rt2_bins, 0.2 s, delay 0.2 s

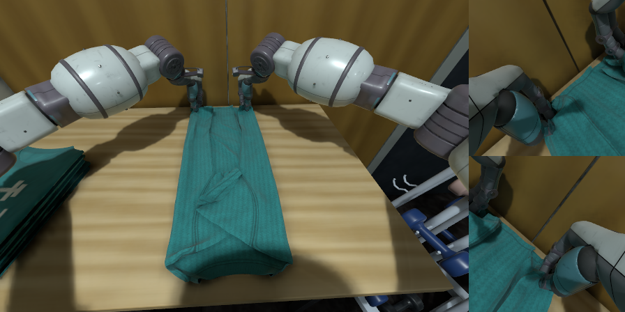R 950 -89 43, 2 -1 -100, 98 21 1, 0, tips 22 52 154, 30 72 154, 6 65 156. L 951 113 43, 2 -1 -100, -98 21 -3, 0, tips 22 -51 152, 30 -70 154, 6 -70 153. Base. Head -3 44. Camera 260 -4 430, 72 -4 -70, -5 -100 0

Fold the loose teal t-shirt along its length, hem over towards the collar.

0 122 128 135 128 126 128 255 128 128 128 128 128 128 128 128 128 122 127 135 128 126 128 255 128 127 128 128 128 128 128 128 128 128 128 128 128 128
